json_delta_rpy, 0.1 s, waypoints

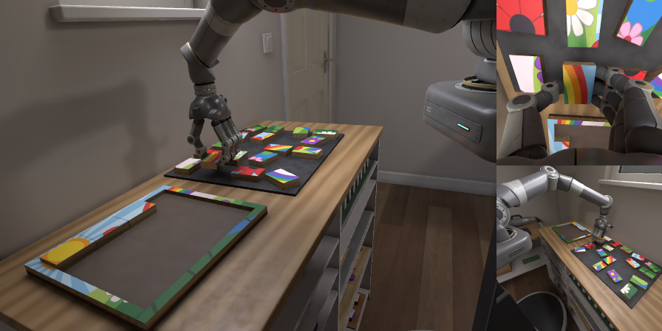R 636 -288 64, -3 1 -100, -93 37 3, 48, tips 0 -38 175, 30 33 178, 0 34 178, -30 34 178. Base. Camera 448 625 385, 10 -93 -36, -99 -7 -8

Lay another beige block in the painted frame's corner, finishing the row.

{"arm": {"position": {"x": 3.4, "y": 7.3, "z": 21.9}, "rotation": {"roll": 0.0, "pitch": 0.0, "yaw": 6.5}, "grip": 0.22, "thumb": {"thumb_x": 0.0, "thumb_y": 24.6, "thumb_z": -7.5}, "index": {"index_x": 0.0, "index_y": -13.7, "index_z": -3.6}, "middle": {"middle_x": 0.0, "middle_y": -12.8, "middle_z": -3.6}, "ring": {"ring_x": 0.0, "ring_y": -11.8, "ring_z": -2.8}}, "base": {"forward": 0.2, "left": 0.0, "turn_left": -0.1}}
